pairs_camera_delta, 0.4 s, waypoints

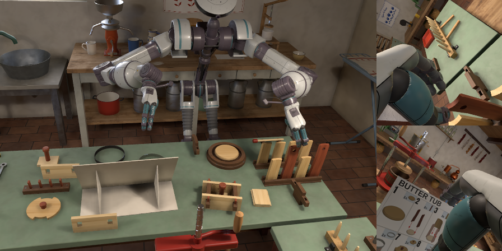R -176 -6 1503, -11 98 15, 3 15 -99, 119, tips 21 -14 152, 30 130 154, 6 130 155. L 504 65 1543, 32 78 54, -18 -51 84, 33, tips 22 -32 153, 34 -85 154, 9 -86 154. Base. Camera 1121, 5 -84 -54

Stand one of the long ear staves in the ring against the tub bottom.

R: position x=+0 y=+0 z=+0 thumb thumb_x=+0 thumb_y=+0 thumb_z=+0 middle middle_x=+0 middle_y=+0 middle_z=+0 | L: position x=-11 y=+28 z=+24 grip=-7 thumb thumb_x=+0 thumb_y=-3 thumb_z=+0 index index_x=+0 index_y=+4 index_z=+0 middle middle_x=+0 middle_y=+4 middle_z=-1 | base forward=+0 left=+0 turn_left=+0.0
